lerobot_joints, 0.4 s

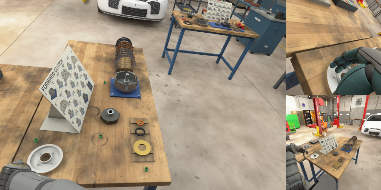R joints 21 38 -11 86 -30 29 60, 522 -312 960, 0 1 -100, 43 -90 -1, 62, tips 13 2 105, 20 76 106, 5 77 105. Torso joints 589. Base. Camera 249 23 1660, -19 -75 -63, -98 10 17
{"j1.pos": 21.1, "j2.pos": 38.4, "j3.pos": -10.6, "j4.pos": 86.1, "j5.pos": -30.4, "j6.pos": 29.3, "j7.pos": 60.3, "grip.pos": 77, "thumb_x.pos": 12.9, "thumb_y.pos": 1.7, "thumb_z.pos": 104.9, "index_x.pos": 19.8, "index_y.pos": 76.2, "index_z.pos": 105.7, "middle_x.pos": 5.2, "middle_y.pos": 76.8, "middle_z.pos": 105.1, "t1.pos": 588.9, "forward.pos": 0.0, "left.pos": 0.0, "turn_left.pos": 0.0}

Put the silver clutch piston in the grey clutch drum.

{"j1.pos": 30.4, "j2.pos": 51.8, "j3.pos": -12.6, "j4.pos": 65.5, "j5.pos": -24.4, "j6.pos": 38.2, "j7.pos": 60.4, "grip.pos": 77, "thumb_x.pos": 13.0, "thumb_y.pos": 1.7, "thumb_z.pos": 104.9, "index_x.pos": 19.7, "index_y.pos": 76.9, "index_z.pos": 105.7, "middle_x.pos": 5.2, "middle_y.pos": 76.2, "middle_z.pos": 105.2, "t1.pos": 588.8, "forward.pos": -0.1, "left.pos": 0.0, "turn_left.pos": 0.0}
